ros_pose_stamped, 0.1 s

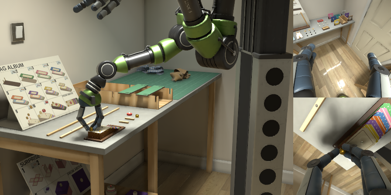R 520 -122 51, 0 0 -100, -94 -35 0, 7, tips 0 -15 145, 12 8 146, -12 11 146. L 490 419 523, 76 31 -57, 38 -92 1, 126, tips 0 75 145, 12 -74 147, -12 -74 147. Base. Camera 447 1435 547, -9 -97 -24, -100 10 0
right_pose: {position: {x: 0.5201, y: -0.1221, z: 0.0508}, orientation: {x: -0.820, y: 0.572, z: 0.001, w: 0.002}}
right_gripper: {position: 0.0071}
right_thumb: {thumb_x: 0.0000, thumb_y: -0.0146, thumb_z: 0.1452}
right_index: {index_x: 0.0115, index_y: 0.0083, index_z: 0.1461}
right_middle: {middle_x: -0.0115, middle_y: 0.0109, middle_z: 0.1461}
left_pose: {position: {x: 0.4897, y: 0.4191, z: 0.5227}, orientation: {x: -0.868, y: -0.175, z: -0.458, w: 0.085}}
left_gripper: {position: 0.1261}
left_thumb: {thumb_x: 0.0000, thumb_y: 0.0752, thumb_z: 0.1454}
left_index: {index_x: 0.0115, index_y: -0.0741, index_z: 0.1465}
left_middle: {middle_x: -0.0115, middle_y: -0.0741, middle_z: 0.1465}
base: {forward: 0.0000, left: 0.0000, turn_left: 0.000}

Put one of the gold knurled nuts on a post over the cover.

right_pose: {position: {x: 0.5201, y: -0.1224, z: 0.0511}, orientation: {x: -0.824, y: 0.567, z: 0.001, w: 0.002}}
right_gripper: {position: 0.0000}
right_thumb: {thumb_x: 0.0000, thumb_y: -0.0104, thumb_z: 0.1431}
right_index: {index_x: 0.0115, index_y: 0.0080, index_z: 0.1459}
right_middle: {middle_x: -0.0115, middle_y: 0.0074, middle_z: 0.1448}
left_pose: {position: {x: 0.4895, y: 0.4192, z: 0.5227}, orientation: {x: -0.868, y: -0.175, z: -0.458, w: 0.085}}
base: {forward: 0.0001, left: 0.0001, turn_left: 0.000}
